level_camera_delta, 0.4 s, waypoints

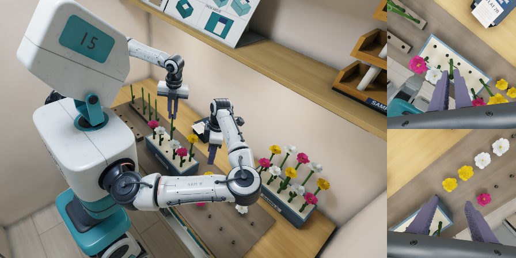R 140 740 637, 0 100 0, -7 0 -100, 58. L -36 685 815, -1 100 0, 100 1 -7, 11. Base. Camera 945, 6 68 73, 100 -9 0

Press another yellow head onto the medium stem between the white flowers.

R542583467500500500500 L496510454500500500497 B500500500
